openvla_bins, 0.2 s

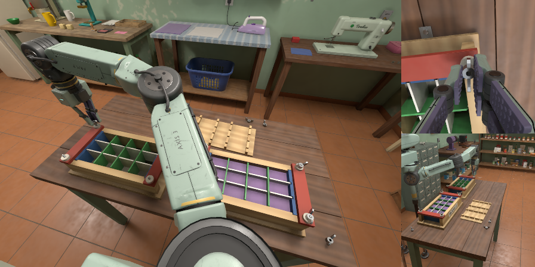R -419 -54 612, 1 68 74, 37 -69 63, 12. Base. Camera 548, 0 -68 -74

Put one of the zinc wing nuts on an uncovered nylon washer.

128 130 131 128 128 128 13 128 128 128
